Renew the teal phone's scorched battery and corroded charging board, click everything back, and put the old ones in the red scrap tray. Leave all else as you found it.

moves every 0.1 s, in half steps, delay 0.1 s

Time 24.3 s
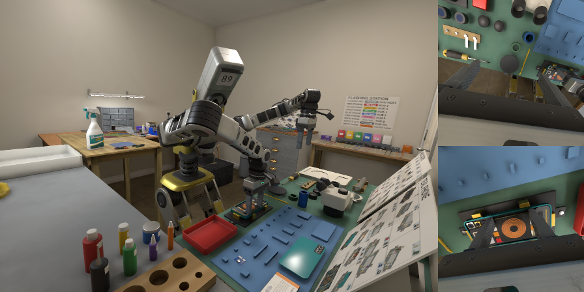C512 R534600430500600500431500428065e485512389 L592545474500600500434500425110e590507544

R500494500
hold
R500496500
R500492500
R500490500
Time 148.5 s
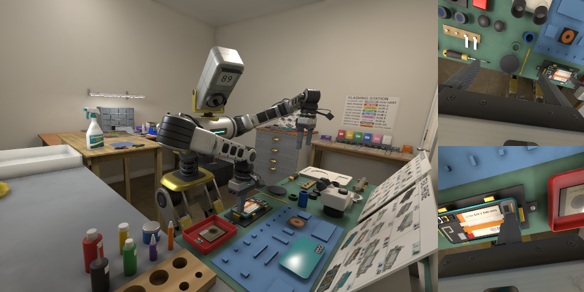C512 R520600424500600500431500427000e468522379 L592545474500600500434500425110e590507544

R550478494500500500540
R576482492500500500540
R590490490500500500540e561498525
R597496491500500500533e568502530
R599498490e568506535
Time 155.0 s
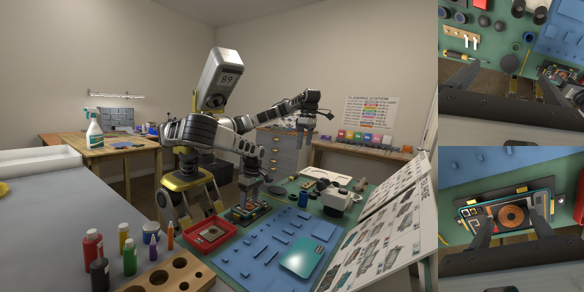C512 R529599434500600500431500427036e482520385 L592545474500600500434500425110e590507544

hold
R500502500
R500508500
R500512500
R500514500
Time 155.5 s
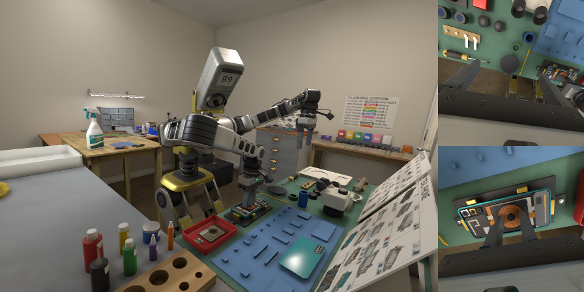C512 R529600434500600500431500427030e482521385 L592545474500600500434500425110e590507544

R500518500
R500518500
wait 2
R500508500
R502500496500502500500
R511488479500508500500
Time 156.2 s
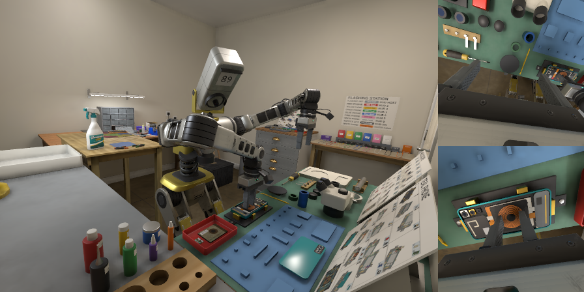C512 R529600434500600500431500427030e482521385 L592545474500600500434500425110e590507544

R521478459500518500540
R525482455500534500540
R526492453500548500540e490490497
R535498437500558500530
R543498421500564500500
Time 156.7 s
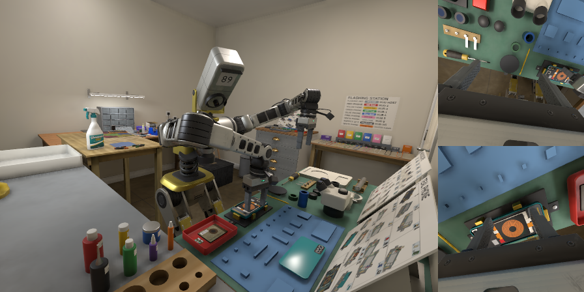C512 R535596423500600500413500451085e479519384 L592545474500600500434500425110e590507544

R545500413500568500500
R547500412498570499500
R548500410498570499500
R548500410500568500500
R547502412500568500500
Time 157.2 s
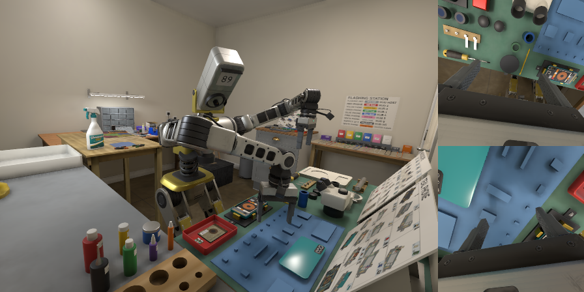C512 R548596399500600500401500514090e481523384 L592545474500600500434500425110e590507544

R546502418498566499500
R540504431498558499500
R531510444498546499500
R525524456498534499500
R520534465498524499500
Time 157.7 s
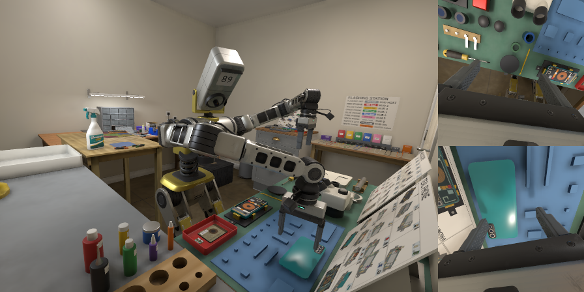C512 R558598379500600501422499563090e489529388 L592545474500600500434500425110e590507544

R513526480498512499500
hold
hold
hold
R500508500
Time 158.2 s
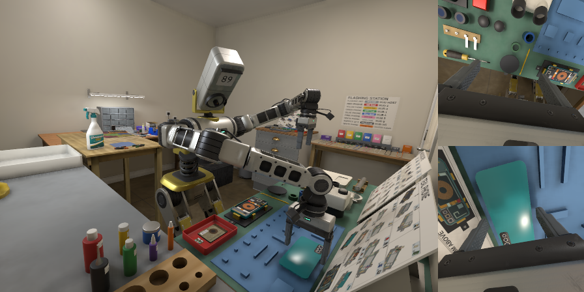C512 R560602376500600500428500569090e492531389 L592545474500600500434500425110e590507544

R500516500500502500500
R500512500500502500496
R500504500
R500500500500500500496
hold
